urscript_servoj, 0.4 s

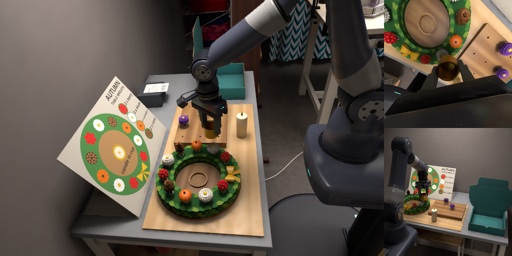R joints 0 32 94 0 55 -52, 480 0 154, -1 0 -100, 80 -61 0, 49. Torso joints 517. Base. Camera 368 629 695, 21 -74 -64, -98 -17 -12
servoj([-0.0013, 0.5504, 1.6438, -0.0055, 0.9527, -0.9161])
rq_move(142)
set_torso([0.517])
set_base([0.000, 0.000, 0.0000])

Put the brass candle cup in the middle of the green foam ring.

servoj([-0.1877, 0.6617, 1.5256, 0.0018, 0.9574, -0.7342])
rq_move(165)
